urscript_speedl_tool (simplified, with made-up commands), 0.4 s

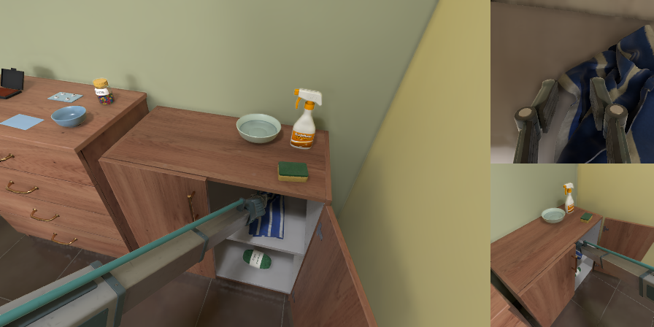R 104 891 789, 18 61 78, 98 -11 -14, 35. Base. Camera 1360, 2 65 76, 100 -3 0

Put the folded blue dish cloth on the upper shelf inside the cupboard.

speedl(in_tool([0.002, -0.007, -0.002, 0.00, 0.00, 0.00]), a=5)
rq_move(163)
set_base([0.000, 0.000, 0.000])
